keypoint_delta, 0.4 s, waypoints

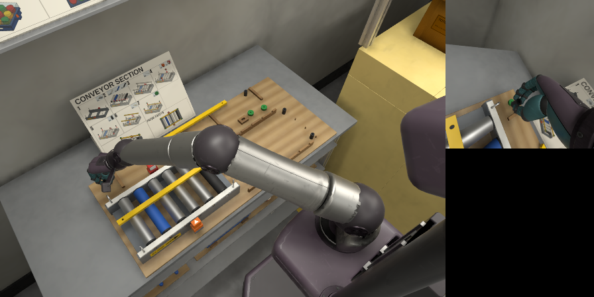R -398 961 513, -6 100 1, -97 -6 25, 6, tips 15 36 124, 24 58 125, 6 57 125, -10 42 56, -22 42 51. Base. Camera 1130, -1 83 56, 100 1 0

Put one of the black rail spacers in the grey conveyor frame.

R501492466494500502505501494t501513496i498493497m500494497r500500500l500500500 B500500500
